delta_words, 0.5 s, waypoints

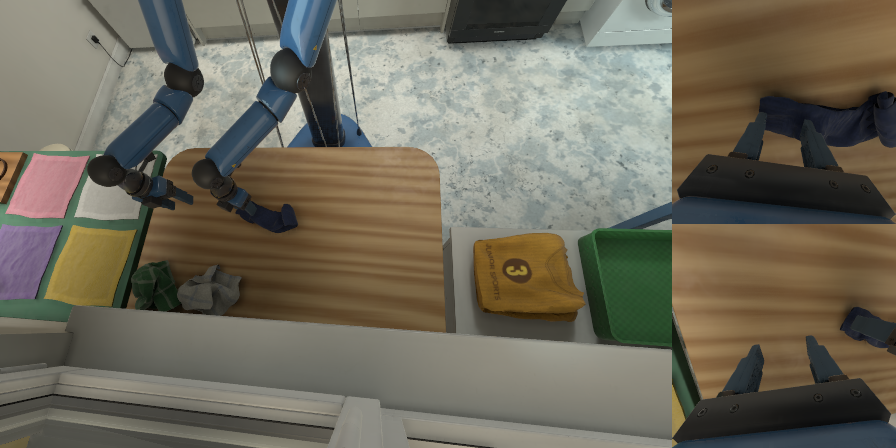R -581 799 359, 20 98 3, 97 -20 13, 60. L -395 852 355, 0 100 0, 91 0 -41, 49. Base. Camera 1028, -11 94 32, 99 12 0

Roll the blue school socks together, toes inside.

R right 0 tipaway 0 L right 2 down 19 near 1 B500500500
